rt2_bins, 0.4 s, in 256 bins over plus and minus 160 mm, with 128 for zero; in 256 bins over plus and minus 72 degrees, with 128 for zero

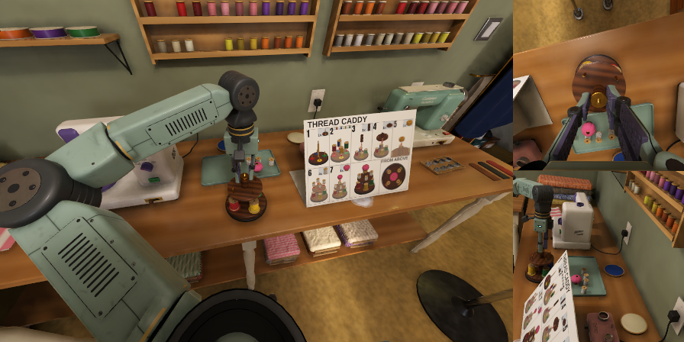R 627 -81 155, 0 -1 -100, 27 96 0, 26. Base. Camera 236 -20 537, 71 -18 -68, -25 -97 0

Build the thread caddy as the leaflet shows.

0 128 129 128 128 128 82 254 128 128 128
